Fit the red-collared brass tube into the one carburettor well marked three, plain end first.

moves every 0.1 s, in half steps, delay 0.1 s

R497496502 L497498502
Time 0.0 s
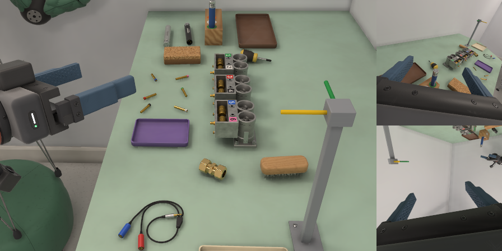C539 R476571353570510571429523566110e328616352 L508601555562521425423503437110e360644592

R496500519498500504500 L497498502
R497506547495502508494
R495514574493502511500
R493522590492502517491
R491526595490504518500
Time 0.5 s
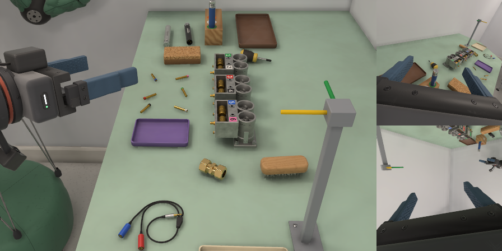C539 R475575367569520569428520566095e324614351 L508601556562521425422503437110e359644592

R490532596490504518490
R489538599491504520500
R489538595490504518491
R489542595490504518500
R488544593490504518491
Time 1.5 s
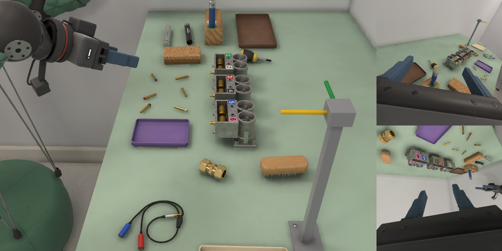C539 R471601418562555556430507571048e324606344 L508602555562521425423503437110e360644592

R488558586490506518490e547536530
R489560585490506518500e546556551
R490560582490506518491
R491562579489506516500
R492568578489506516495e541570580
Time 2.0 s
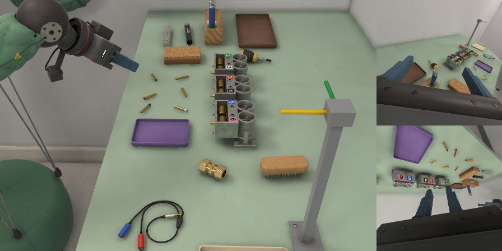C539 R469618441555570546434503575029e335618355 L508602556562521425423503437110e360644592

R495572574490508518500e530592616 L498496501
R497572570490508518500e523588627
R498574565489506516500e521572619
R501574554488506515500e516556601
R503566543490506511500e510546591
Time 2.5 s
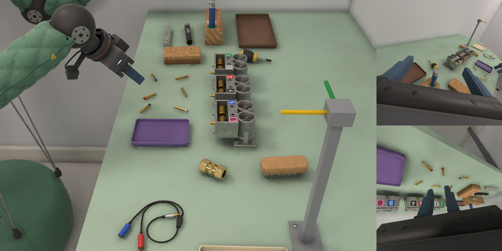C539 R469639458546582536438500579024e339639385 L508601556562521425423503437110e360644592

R505558530494504506500e496540588
R505542518e490532575
R502528511e492522555
R500516504e498512534
hold
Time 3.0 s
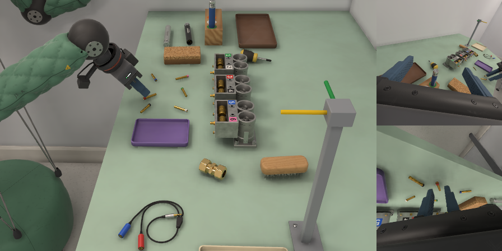C539 R470650463544584533440500580024e336646402 L508601556562521425423503437110e360644592

R498498501
R498498501
hold
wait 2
R497494502
hold
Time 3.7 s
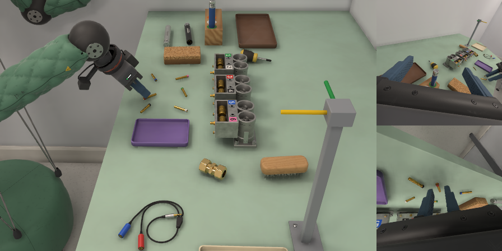C539 R470650463544584533440500580024e335646402 L508601555562521425422503437110e360644592

R498494501
hold
hold
R504510502501502502500e502510534
R508522502e497520563
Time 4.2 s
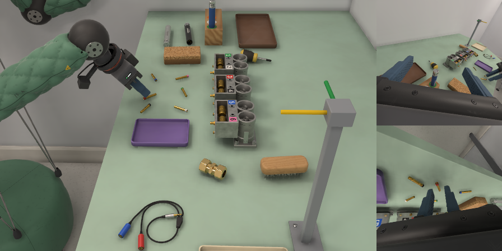C539 R471651463544584533440500580024e335647405 L508601555562521425422503437110e360644592

R505520504e496518561
R501510502e498512542
R498502501e502504522
hold
hold
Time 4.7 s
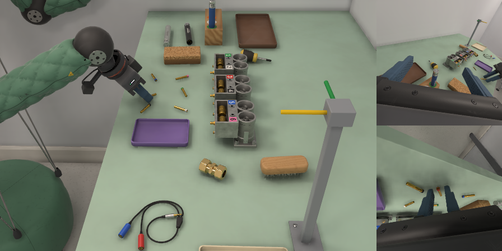C539 R472654464543584533440500580024e333650414 L508601556562521425422503437110e360644592

R497498499500500500476 L497498499
hold
hold
hold
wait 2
R502482499496496498500e514506522
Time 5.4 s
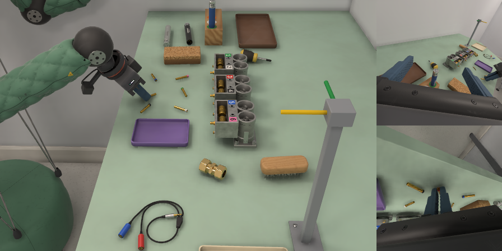C539 R472654464543584533440499580006e333650414 L508601556562521425422503437110e360644592

R504468500492490495500e518510543
R507464500485484491500e522510550
R511468498481478488500e526504519
R514470496478474488500e536494478
R517470494477474486500
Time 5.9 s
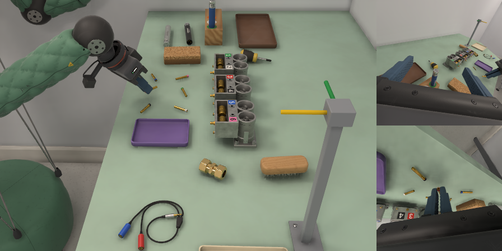C539 R474647463545584529430513570006e338651419 L508602556562521425422502437110e360644592

R519472493480474487500
R520472494480472487500
R521472499478472488500
R522474498476474489500
R524476497478474491500
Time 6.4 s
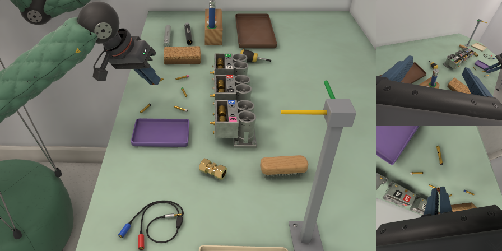C539 R480640462549584523418535545006e348646405 L508601555562521425423503437110e360644592

R524476497479474489500e552476451
R526476496479474489500
R524478497478474491500
R524478497476474492500
R527478497476474492500
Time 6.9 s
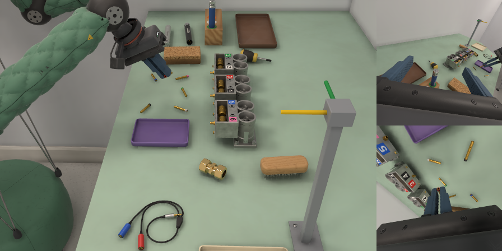C539 R487635461551584517414550514006e361639392 L508601555562521425423503437110e360644592

R528480499476474492500
R528480499476474492500
R527480497476474492500
R527482497477474493500e551464468
R528482499475474494500
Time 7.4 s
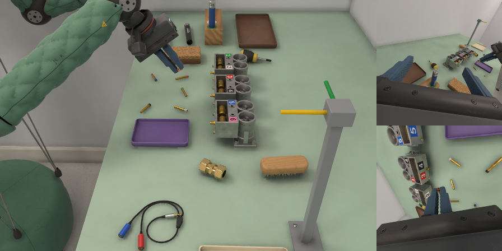C539 R496630460554583511419555481006e373631383 L508601555562521425423503437110e360644592

R528482499475474494500
R528484499475474494500
R529484498475474494500
R529484501475474494500
R529486501476474496500
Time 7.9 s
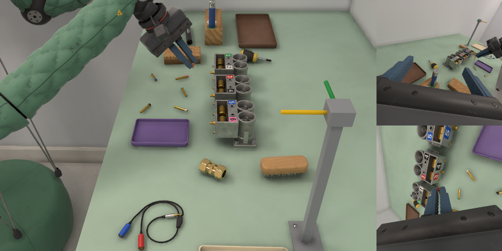C539 R504627459557582504431551449006e385621377 L508601555562521425423503437110e359644592

R529488501475474497500
R528488499473474495500
R526490500475476497500
R529492501475476497500
R529492501473476498500e543466494
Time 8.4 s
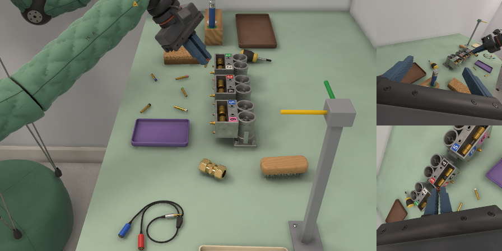C539 R513625459559581498448537423006e395613373 L508601555562521425423503437110e359644592

R529492501473474498500
R529496501474474500500
R529500501474476500500
R526502500473476498500
R524506501474476500500
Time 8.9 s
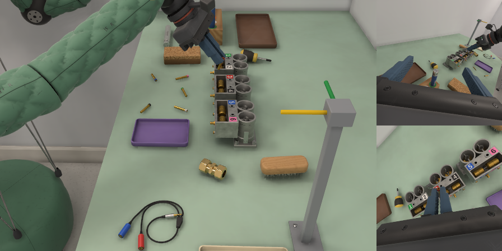C539 R522625459561579492469515406006e404605372 L508601555562521425423503437110e359644592

R520510502479482501500
R513512501486488500500
R506506501
hold
R497496502500500500500
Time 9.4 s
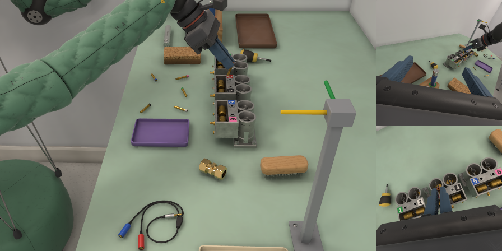C539 R526628458562578489480501402006e407603372 L508601555562521425422503437110e359644592

hold
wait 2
R501506502
R506512501
R504508502
hold
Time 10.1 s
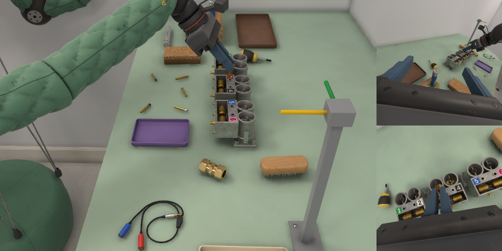C539 R527630458562578489480501402006e407603373 L508601555562521425423503437110e359644592

hold
hold
R497500499
R497504499501500502500
R500502500
R501500502501500497500
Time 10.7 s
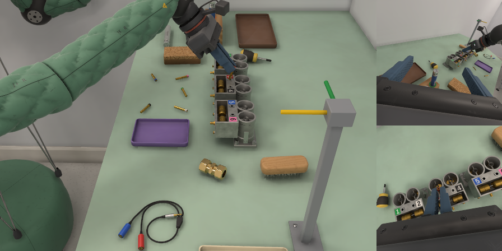C539 R527631458561578489480502402006e407604373 L508601555562521425422503437110e359644592

R497500502497500483500
R492500503494500471500e480512494
R488502503492500465500e474516493
R488504503494500468500
R490504504497500481500
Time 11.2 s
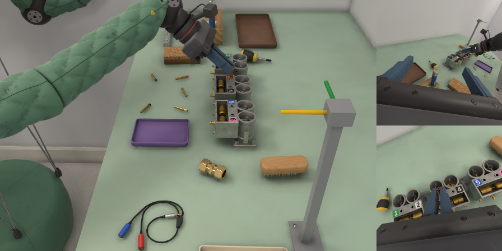C539 R526632458577562486481502402006e401607370 L508601555562521425422503437110e359644592

hold
hold
hold
R498502501
R498508501
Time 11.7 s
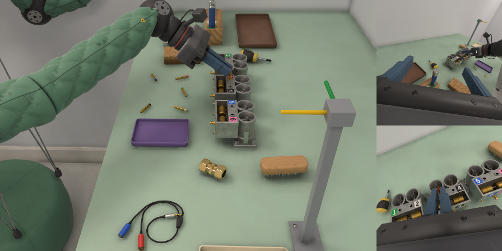C539 R525633458580558485481502402006e399608370 L508601555562521425422503437110e359644592

R498512501
R498516501499498503500
R501512502503498517500
R501502502506500529500
R501498502508500535500
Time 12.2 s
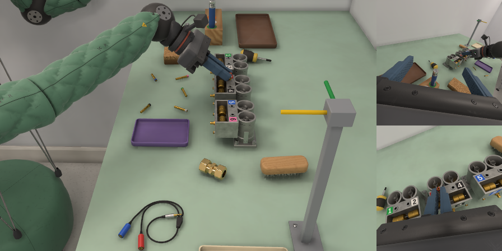C539 R525636459575565487481502402006e401607371 L508601555562521425423503437110e359644592

R501500502506500536500
R501500502506500536500e541482519
R503498501507500533500
R502498499508500535500
R502498499505500535500
